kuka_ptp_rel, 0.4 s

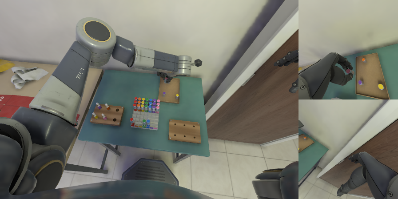R joints 82 75 -54 101 73 -91 8, 451 -421 1210, 0 0 -100, 100 0 0, 96, tips 15 -12 123, 21 106 124, 4 106 125, -13 107 122, -28 104 102. L joints -8 90 -119 62 -114 73 -71, 574 -34 990, -1 1 -100, -89 -45 0, 8, tips 15 -35 124, 25 -58 125, 6 -59 125, -10 -41 60, -21 -40 55. Torso joints 702. Base. Head 7 59. Camera 101 6 1548, 51 6 -86, 12 -99 0

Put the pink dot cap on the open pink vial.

R: PTP_REL {A1 -0.01, A2 0.02, A3 0.00, A4 0.10, A5 0.00, A6 -0.03, A7 0.10}
L: PTP_REL {A1 -3.56, A2 -2.90, A3 3.91, A4 -10.80, A5 12.57, A6 23.96, A7 28.41}
L: GRIP(0.0)
L: SET_ring({ring_x -0.1, ring_y -1.1, ring_z -3.0})
L: SET_little({little_x -0.3, little_y -0.1, little_z -1.2})
